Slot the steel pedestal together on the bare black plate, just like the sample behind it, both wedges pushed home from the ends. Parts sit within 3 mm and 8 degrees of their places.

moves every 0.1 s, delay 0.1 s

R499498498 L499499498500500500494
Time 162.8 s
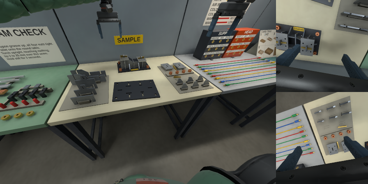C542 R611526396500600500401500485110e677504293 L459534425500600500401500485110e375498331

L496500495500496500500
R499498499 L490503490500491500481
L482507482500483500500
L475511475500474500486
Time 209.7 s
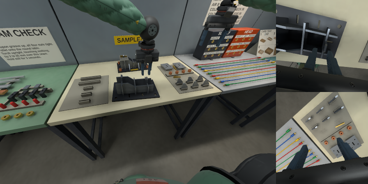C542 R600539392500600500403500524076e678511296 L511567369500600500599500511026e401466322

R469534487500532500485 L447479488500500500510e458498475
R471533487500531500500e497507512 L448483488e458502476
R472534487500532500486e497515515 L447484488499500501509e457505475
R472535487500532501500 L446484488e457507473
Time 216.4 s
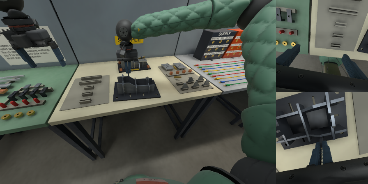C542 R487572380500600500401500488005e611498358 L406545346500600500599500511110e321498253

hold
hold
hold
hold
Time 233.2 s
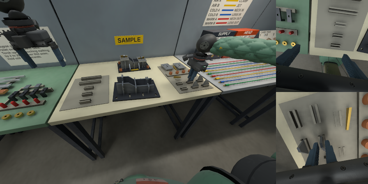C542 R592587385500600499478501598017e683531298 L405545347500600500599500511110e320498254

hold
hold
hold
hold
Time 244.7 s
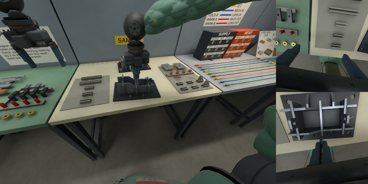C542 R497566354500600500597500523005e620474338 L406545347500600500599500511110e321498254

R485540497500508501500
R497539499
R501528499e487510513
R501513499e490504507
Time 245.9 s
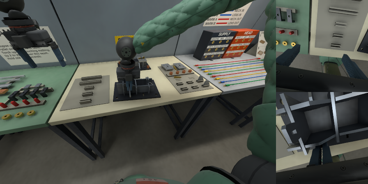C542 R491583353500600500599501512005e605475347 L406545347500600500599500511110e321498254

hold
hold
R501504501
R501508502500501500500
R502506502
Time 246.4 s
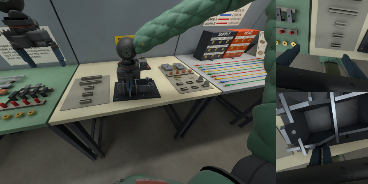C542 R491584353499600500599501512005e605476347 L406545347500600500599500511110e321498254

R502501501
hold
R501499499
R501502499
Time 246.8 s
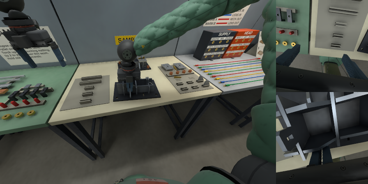C542 R491586354499600500599501512005e605477348 L406545347500600500599500511110e321498254

R501504499
R501503499
hold
R501500499
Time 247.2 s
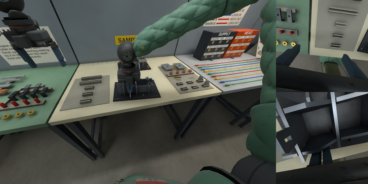C542 R491587354500600500599500511005e605477349 L406545347500600500599500511110e321498254

hold
R501500499500500500512
hold
hold
hold
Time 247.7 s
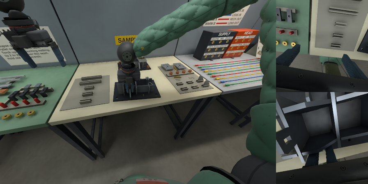C542 R491588354500600500599500511017e604477349 L406545347500600500599500511110e321498254

hold
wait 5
R500489499
R500477499
R501463499
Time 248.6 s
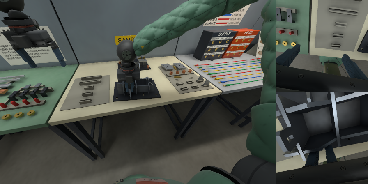C542 R490585354500600500599500511017e605477348 L406545347500600500599500511110e321498253

R504454499500499500500e510488486
R515453503500494500500e521493484
R528461507500489500500e533503485
R539477511500485500500
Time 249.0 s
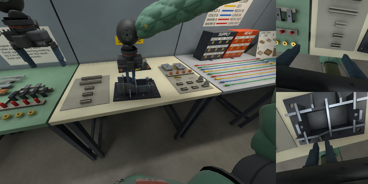C542 R494567355500600500599500517017e612472342 L406545347500600500599500511110e322498254

R545489513500483500500
R548497513500482499500
R547499513500482499500e540525489
R547499512500482500500e540525486
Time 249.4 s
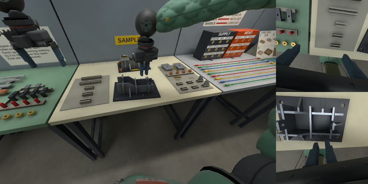C542 R510563360500600500592500538017e631480335 L406545347500600500599500511110e321498254

R547499512500482500500e540527485
R548500513500481500500e538529484
R547500513500482499500e534528484
R547499513501482499500e533528482
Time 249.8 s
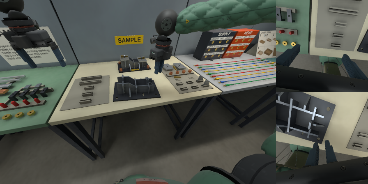C542 R532563366499600500576501564017e649491328 L405545347500600500599500511110e321498254

R546499512500482500500e530527482
R546499512500482500500e528526481
R547500513500481500500e527526480
R547500513500481499500
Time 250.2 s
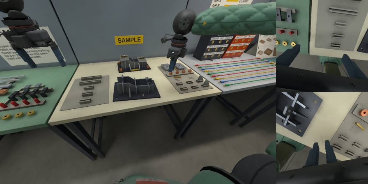C542 R549563371499600500559501580017e664503318 L405545347500600500599500511110e320498254

R546499513500482499500
R546499513500482500500
R546500513501482500500e518522481
R547500512501481499500e516519481
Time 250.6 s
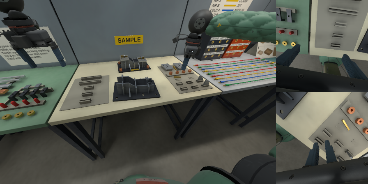C542 R572564378499600499532501595017e675515308 L405545347500600500599500511110e320498254

R546499512500481499500e514518483
R545499512500482499500e512519485
R546499513500482500503e511518485
R545502513500482500500e509517487
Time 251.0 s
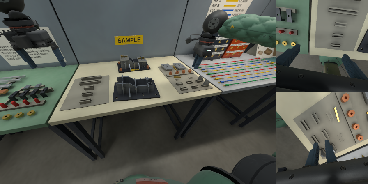C542 R592564384500600500505500600017e682524299 L405545347500600500599500511110e320498254

R543507512500483499500e508517489
R537519510501485499500e507515489
R528530507501488499500
R515531503
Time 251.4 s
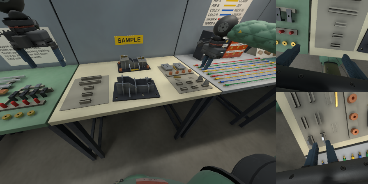C541 R607568388500600500484500599020e686532292 L405545347500600500599500511110e320498254

R504524500
R499512499500500500500
hold
hold
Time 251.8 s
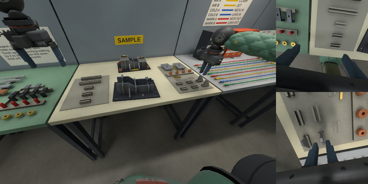C542 R611579389500600500478500598020e688536290 L405545347500600500599500511110e320498254

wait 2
R499498499
R498498499
R497497499
hold
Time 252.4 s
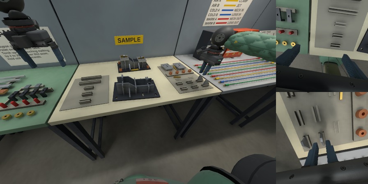C542 R611579389500600500478500598020e688536290 L405545347500600500599500511110e320498254

hold
hold
R500506498
R500513498
R500516499
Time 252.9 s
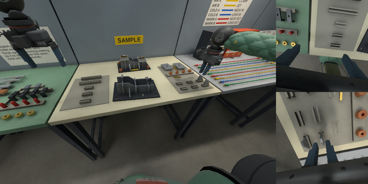C541 R611580389500600500478500598020e688537290 L405545347500600500599500511110e320498254

R500514499
R500509499
hold
R499498499
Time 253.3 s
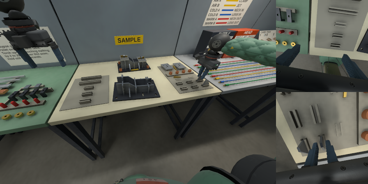C542 R611586389500600500478500598020e688538289 L405545347500600500599500511110e320498254

R499498499500500500480
R499498499
hold
hold
hold
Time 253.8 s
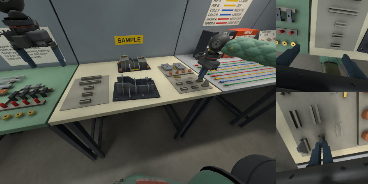C542 R611587389500600500478500598006e688538289 L405545347500600500599500511110e320498254

hold
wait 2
R499489499
R496479498500501500500
R483472493500508500500
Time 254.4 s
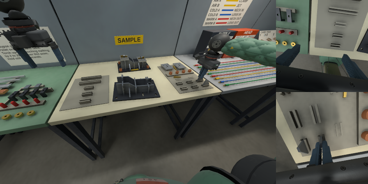C542 R611585389500600499478500598005e688538289 L405545347500600500599500511110e320498254

R468472488500515499500e492479515
R457478485500519499500e489476520
R451485483500522500500e487476522
R450490482500524500500e485477524
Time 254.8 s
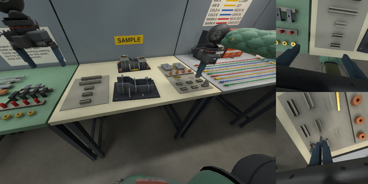C542 R602576386500600500493500600005e685532294 L405545347500600500599500511110e320498254

R449489482500524501500e483475525
R449489482500524501500e481474527
R450489482500523501500e479472527
R449489482500524500500e476470529
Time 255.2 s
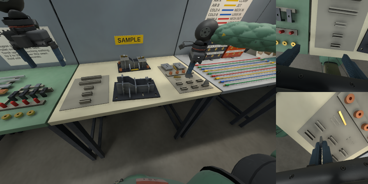C542 R578571378500600500531500595005e679522303 L405545347500600500599500511110e320498254

R448489482500524500500e474469529
R449490482500524500500e470468529
R449489482500524501500e468467528
R450489482500524501500e466468527
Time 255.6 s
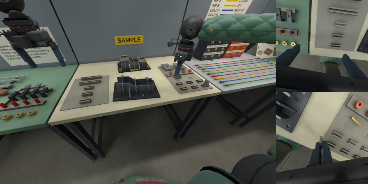C542 R557567371501600500562500578005e669509314 L405545347500600500599500511110e320498254

R450489483500523501500e463467527
R451490483500523500500e460467526
R450489482500524500500e457466525
R449491482500524501500e454467523
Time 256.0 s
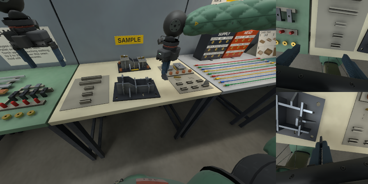C542 R536564364500600500585500552005e654494324 L405545347500600500599500511110e321498254

R451495483501523501500e454470521
R456507484500522501500e453476522
R465522488500517501500
R481536493500510501500
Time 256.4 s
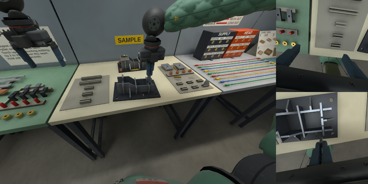C542 R515563357500600500598499521005e636480332 L405545347500600500599500511110e321498254

R495544497
R502538499e491515517
R502525499e492509512
R501512499
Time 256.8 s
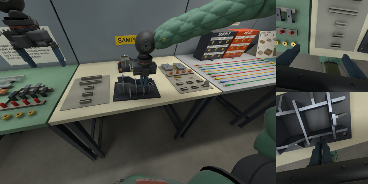C542 R510580355500600500599500512005e628483340 L406545347500600500599500511110e321498254

hold
hold
hold
hold
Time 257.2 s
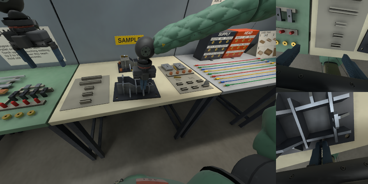C542 R510583355500600500599500512005e627484341 L406545347500600500599500511110e321498253

hold
R502499499
R503499499
hold
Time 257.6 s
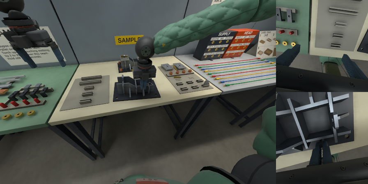C542 R510583355500600500599500512005e628484341 L406545347500600500599500511110e321498254

hold
hold
R501504501
R500508502
R501507502
